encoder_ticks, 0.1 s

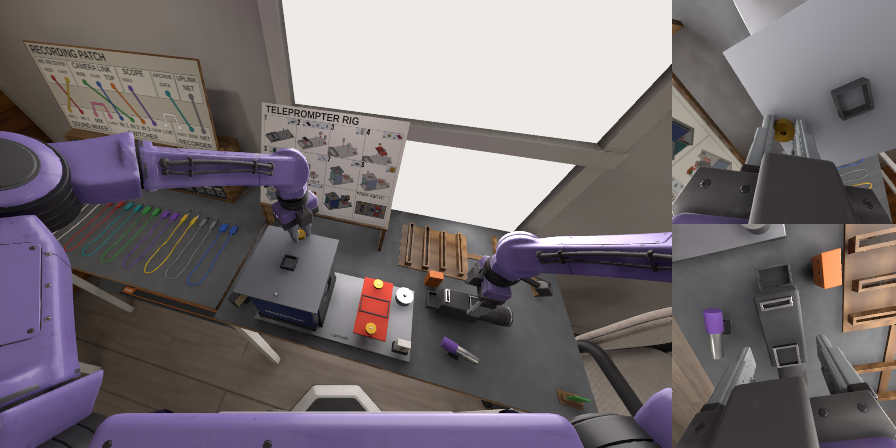R joints 149 51 -4 125 -66 -46 -25, 376 -356 913, 0 1 -100, 97 -25 -1, 76. L joints 118 24 54 97 -43 -78 -61, 503 92 1015, -1 0 -100, -63 78 0, 25. Torso joints 821. Base. Head 0 52. Camera 126 0 1530, 62 0 -78, 0 -100 0
3742,2625,2001,3465,1298,1525,1767,76,3392,2323,2661,3146,1562,1163,1358,25,821,0,0,2048,2048,2634

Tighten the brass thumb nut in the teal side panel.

3743,2625,2000,3466,1298,1525,1767,76,3331,2364,2741,3152,1512,1101,986,0,821,0,0,2048,2048,2634
